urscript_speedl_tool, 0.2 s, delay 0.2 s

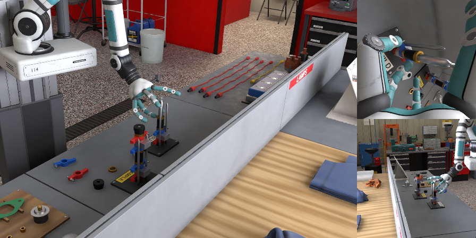R -54 703 1464, 60 69 -40, -35 -23 -91, 135, tips 0 -57 146, 108 -35 132, 65 90 133, -35 47 144, -15 -5 147. Camera 1670, 2 44 90, 100 -5 0

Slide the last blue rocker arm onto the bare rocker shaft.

speedl(in_tool([-0.030, -0.005, -0.060, 0.00, 0.00, 0.00]), a=5)
rq_move(31)
set_thumb([0.000, 0.000, 0.000])
set_index([0.000, 0.000, 0.000])
set_middle([0.000, 0.000, 0.000])
set_ring([0.000, 0.000, 0.000])
set_little([0.000, 0.000, 0.000])
